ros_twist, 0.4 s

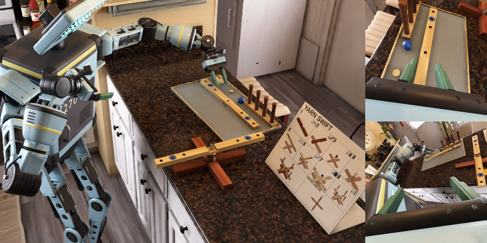R 281 -115 410, 18 90 -40, 86 -35 -38, 110. L 521 579 98, 54 -45 -71, -64 -77 1, 44. Base. Camera 1058 -1260 1209, -30 76 -58, 93 38 1

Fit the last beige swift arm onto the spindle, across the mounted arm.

right_twist: {linear: {x: 0.000, y: 0.000, z: 0.000}, angular: {x: 0.00, y: 0.00, z: 0.00}}
right_gripper: {position: 0.110}
left_twist: {linear: {x: 0.052, y: -0.038, z: -0.076}, angular: {x: 0.02, y: -0.02, z: 0.00}}
left_gripper: {position: 0.044}
cmd_vel: {linear: {x: 0.000, y: 0.000}, angular: {z: 0.000}}
